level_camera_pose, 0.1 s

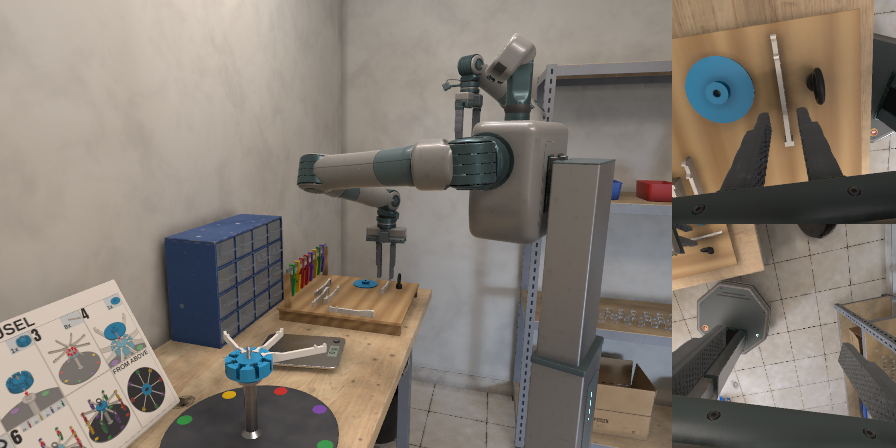R 469 23 1648, 0 100 0, 63 0 78, 128. L 169 470 1491, 0 100 0, 95 0 -31, 30. Base. Camera 571, 0 19 98, 100 0 0
R617506662500600500563500578128 L542618623500600500595500469030 B500500500

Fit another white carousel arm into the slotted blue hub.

L542623623
